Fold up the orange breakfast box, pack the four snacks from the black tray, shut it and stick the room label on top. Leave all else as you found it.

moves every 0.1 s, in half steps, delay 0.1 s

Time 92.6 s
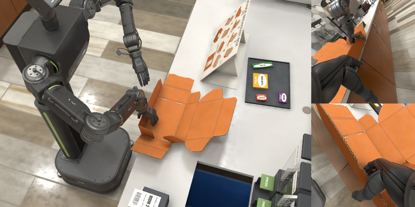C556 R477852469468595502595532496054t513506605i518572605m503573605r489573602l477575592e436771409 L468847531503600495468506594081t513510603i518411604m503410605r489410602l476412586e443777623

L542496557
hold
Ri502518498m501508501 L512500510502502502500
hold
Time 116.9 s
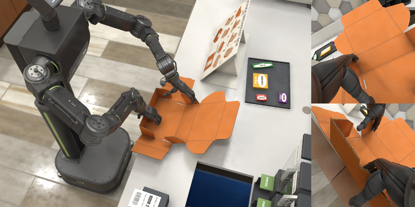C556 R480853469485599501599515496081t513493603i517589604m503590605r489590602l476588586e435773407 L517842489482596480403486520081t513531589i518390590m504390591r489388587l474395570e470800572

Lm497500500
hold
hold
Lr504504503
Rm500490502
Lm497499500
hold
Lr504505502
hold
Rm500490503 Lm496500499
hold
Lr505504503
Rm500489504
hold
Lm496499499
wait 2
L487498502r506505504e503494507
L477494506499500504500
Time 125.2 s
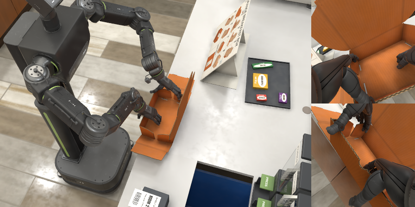C556 R480853469485599501599515496081t513493603i517589604m503590605r489590602l476588586e435773407 L500844495484596479403488521081t513531589i518390590m504390591r489389588l474395570e469797584

hold
hold
Lr513517507
hold
Rm499490503
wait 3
Lt495499500
Lm487493493r514517507
hold
Rm500490502
hold
Lm487493492
R490520498500500510500t501500500
hold
hold
Rm499490504 Lt496499501
Lr515517507
hold
Rt499500500m500490503 Lm486492493
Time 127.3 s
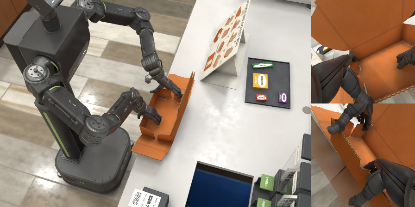C556 R480853469485599500599515496081t514493603i517589604m503590605r489590602l476588586e435773407 L500844495484596479403488521081t513531589i518390590m504390591r489389588l474395570e469797584

Rt499497501
hold
Rt499497500 Lr515518507
Lm486494493
R490516498
R484498499m500489503
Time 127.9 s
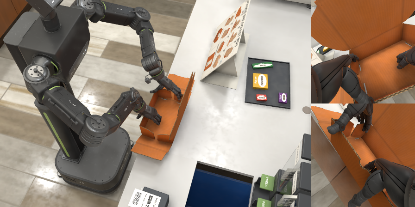C556 R480853469485599500599515496081t513489603i517589604m503590605r489590602l476588586e435773407 L500844495484596479403488521081t513531589i518390590m504389591r489389588l474395570e469797583

R478474500 Lm486494493r516518507
R474440499
R472406499m500498500e492438476
R470386498m500507498
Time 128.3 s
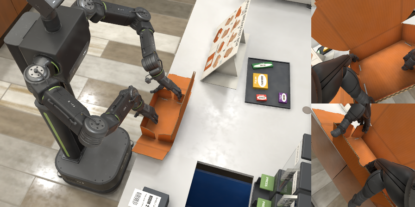C556 R476845469481598501598519496081t513489603i517589604m503580608r489590602l476588586e433769405 L501844495484596479403489520081t513531589i518390590m504389591r489389588l474395570e469797584

R472388497m500509498 Lm486495493
R480420498m500507498
R488458498
Lt497499500m485494493
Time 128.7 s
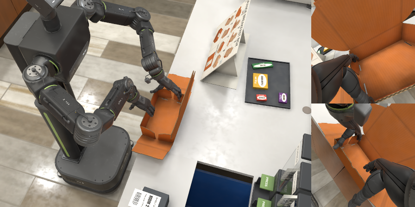C556 R473831469481598501598519496081t513489603i517589604m503589605r489590602l476588586e431760401 L500844495485597479403489520081t512531589i518390590m504390591r489389588l474395570e468797584

hold
Lr517518507
Lt497499501
Lt498499501
hold
R496500501506494501500 Lt498499501
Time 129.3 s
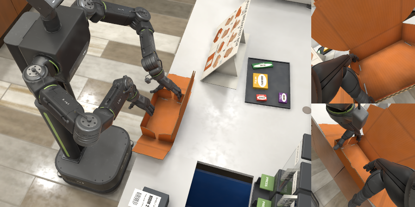C556 R472830469480598501598520496081t513489603i517589604m503590605r489590602l476588586e431760401 L501844495485597479403489520081t513531588i518390590m504390591r489389588l474395570e468797584

R491498502514484501500e470524474 Lt498499501m485493494
R487492495527472499500e436550451 Lt498499501
R485484481536460491500e397572432 Lt498499501
R487476453537454476500e360574421
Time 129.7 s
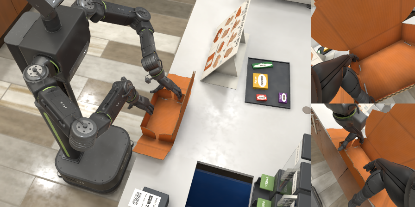C556 R471830469479598508598520508081t513489603i517589604m503590605r489590602l476588586e427763398 L501844495484596479403489520081t514532588i518390590m504388591r489389588l474395570e468797584

R489468420530454459500e334560422 Lm485495494r518518506
R489464396518458448500e327538435
R488464390504466446500e342514452 Lm484496494
R489470406494478454500e376500468
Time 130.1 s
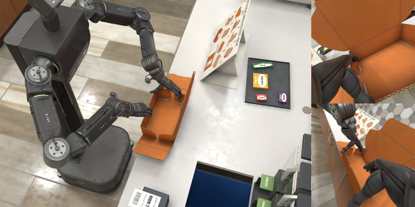C556 R470824455500598520593493536081t513489603i517589604m503590605r489590602l476588586e396774384 L501844495485597479403489520081t514531588i518390590m504388591r489389588l474395570e468797584

R493480438491486470500e424496484
R496490469495494485500
Lm484496494r519518506
hold
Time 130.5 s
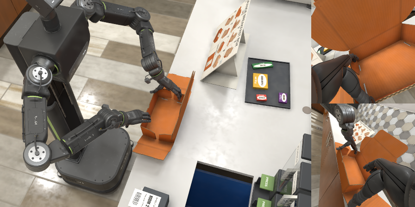C556 R469821446512598517589482542081t513489603i517589604m503590605r489590602l476588586e387773382 L501844495485597479403489520081t514532588i518390590m504389591r489389588l474395570e468797584

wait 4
R502500502 Lt498498501
Lm484496494r520517506
hold
Lt499498502
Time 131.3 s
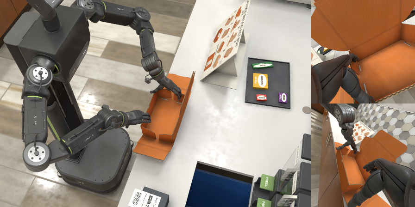C556 R470821446512598517589482542081t513489603i517589604m503590605r489590602l476588586e387773382 L501844495485597479403489520081t514532588i518390590m504390591r489389588l474395570e468797584

hold
Lt499498502
R498498500
R493490470503490494500
R487478430507480487500 Lm484495494
R481484397510472479500
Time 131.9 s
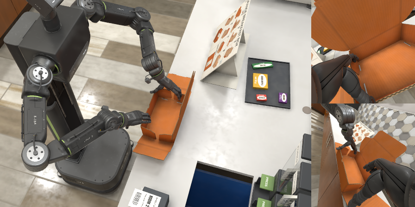C556 R469821444512598518587481545081t513489603i517589604m503590605r489590602l476588586e386772381 L501844495484596479403489520081t515532588i518390590m504390591r489389588l474395570e468797584

R482500381511470476500
R485524377513472476500
R487544377511472476500
R487558384513472474500 Lt498498502
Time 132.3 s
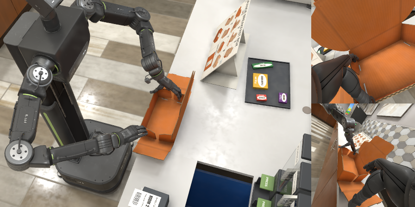C556 R466823423521594528574467558081t513489603i517589604m503590605r489590602l476588586e372767380 L500844495485597479403489520081t515531588i518390590m504389591r489389588l474395570e468797584

R486566390511472474500
R487578398511474476500
R489588406508476479500e533578518
R489600417508478481500e545600529
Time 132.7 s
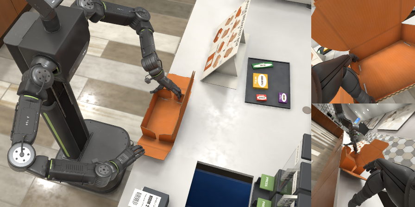C556 R464835405528588537559453566081t513489603i517589604m503590605r489590602l476588586e375776382 L500844495485597479403489520081t514531589i518390590m504389591r489389588l474395570e468797584

R490606425505480485500e555614541 Lt498498501
R495586460504484489500e547594541 Lm483495494r520516506
R505554507e529562530
R518524544e513536519
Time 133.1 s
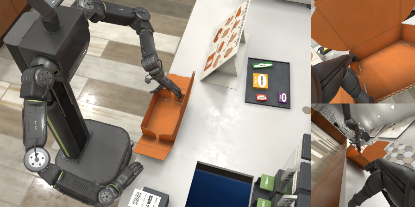C556 R463849396531585543549447569081t513489603i517589604m503590605r489590602l476588586e381789387 L501844495484597479403489520081t514531588i518390590m503389591r488389588l474395570e468797584

R525506560e504522511
R527494562500498500500t502505502 Lt499498502
R526474556502494500500t503508503 Lr520517505
R525456552502490498500t503508503 Lt499498502
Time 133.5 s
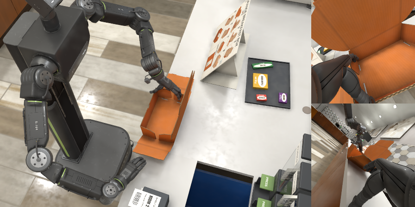C556 R467849405530585543548448571081t512489603i517589604m503590605r489590602l476588586e382793389 L500844495484597479403489520081t514532588i518390590m503389591r489389588l474395570e468797584

R521444549500488498500t501502501 Lm484497494
R521444549500486498500t500499500
R521448551500484500500
R525454553502484500500
